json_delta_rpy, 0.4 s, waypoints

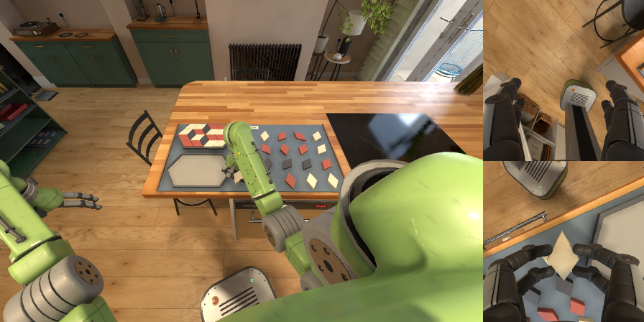R 477 -191 60, 0 0 -100, 74 68 0, 27, tips 19 -22 131, 18 20 131, -18 20 131, -18 -22 131. L 507 381 153, 0 0 -100, 29 -96 0, 126, tips 18 74 147, 18 -74 147, -18 -74 147, -18 74 147. Base. Head -25 53. Camera 101 -30 709, 55 -25 -80, -42 -91 0

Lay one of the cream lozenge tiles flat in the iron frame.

{"right": {"position": {"x": 20.9, "y": 51.9, "z": -1.3}, "rotation": {"roll": -0.1, "pitch": 0.0, "yaw": -22.0}, "grip": 0.09, "thumb": {"thumb_x": 0.0, "thumb_y": 4.9, "thumb_z": -2.2}, "index": {"index_x": 0.0, "index_y": -8.3, "index_z": -3.7}, "middle": {"middle_x": 0.0, "middle_y": -8.2, "middle_z": -3.8}, "ring": {"ring_x": 0.0, "ring_y": 9.2, "ring_z": -4.1}}, "left": {"position": {"x": 0.3, "y": 0.0, "z": 0.4}}, "base": {"forward": 0.1, "left": 0.1, "turn_left": 0.0}}
